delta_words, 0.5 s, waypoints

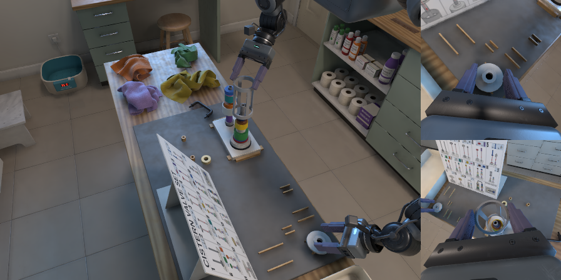R 93 598 814, -44 68 -59, -80 1 60, 70. L 305 857 412, -63 69 36, 50 0 87, 56. Base. Camera 1697, -2 73 68, 100 2 0

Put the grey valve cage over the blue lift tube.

R down 91 tipaway 0 close 8 L left 4 down 14 away 2 tipaway 0 B500500500
